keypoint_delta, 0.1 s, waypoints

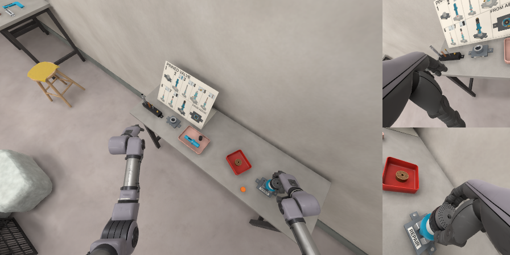R 442 895 123, 0 100 0, 14 0 99, 49, tips 15 14 124, 23 78 125, 5 79 125, -12 43 56, -28 40 50. L -276 817 339, 0 100 0, 4 0 -100, 96, tips 15 12 123, 26 -105 124, 5 -106 125, -16 -106 122, -40 -102 103. Base. Camera 1034, 0 89 45, 100 0 0

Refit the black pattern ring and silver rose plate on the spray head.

R500512500501500513499500485t501517498i499491499m500490498r500500500l500499501 L500500500 B500500500
